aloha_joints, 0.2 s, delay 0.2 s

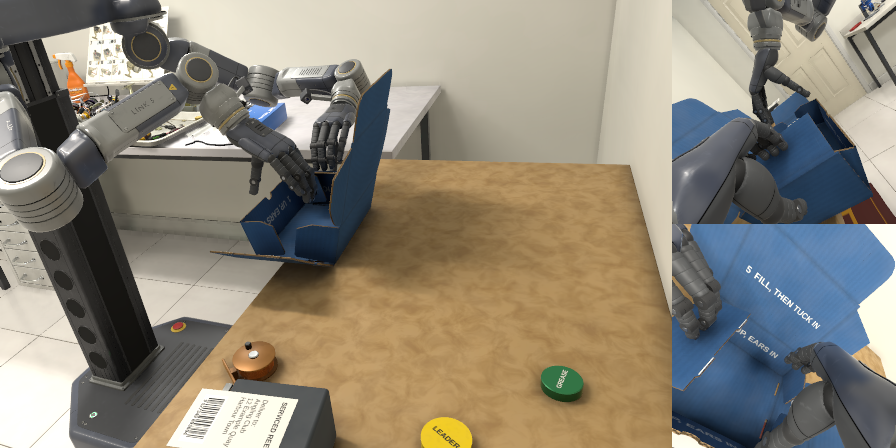R joints 26 71 -77 97 38 -87 61, 542 -60 880, 2 0 -100, 100 2 2, 96, tips 15 -12 123, 21 106 124, 4 106 126, -13 107 122, -28 104 102. L joints 41 61 -67 62 117 -76 -81, 553 112 856, 5 -47 -88, -4 88 -47, 65, tips 15 -7 124, 21 -86 126, 4 -87 125, -13 -88 122, -28 -89 109. Torso joints 485. Base. Camera 990 -797 1246, -38 80 -46, 92 37 -12
[0.719, 1.068, -1.176, 1.079, 2.047, -1.321, -1.405, 0.67, 0.015, -0.007, 0.124, 0.021, -0.086, 0.126, 0.004, -0.087, 0.125, -0.013, -0.088, 0.122, -0.028, -0.089, 0.109, 0.449, 1.237, -1.337, 1.693, 0.658, -1.525, 1.073, 1.00, 0.015, -0.012, 0.123, 0.021, 0.106, 0.124, 0.004, 0.106, 0.126, -0.013, 0.107, 0.122, -0.028, 0.104, 0.102, 0.485, 0.000, 0.000, 0.000]

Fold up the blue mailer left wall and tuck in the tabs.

[0.718, 1.066, -1.177, 1.078, 2.044, -1.319, -1.408, 0.67, 0.015, -0.007, 0.124, 0.022, -0.085, 0.125, 0.004, -0.086, 0.125, -0.013, -0.087, 0.122, -0.028, -0.090, 0.109, 0.342, 1.235, -1.307, 1.653, 0.588, -1.830, 1.477, 1.00, 0.015, -0.012, 0.123, 0.021, 0.106, 0.124, 0.004, 0.106, 0.125, -0.013, 0.107, 0.121, -0.028, 0.104, 0.103, 0.486, 0.000, 0.000, 0.000]
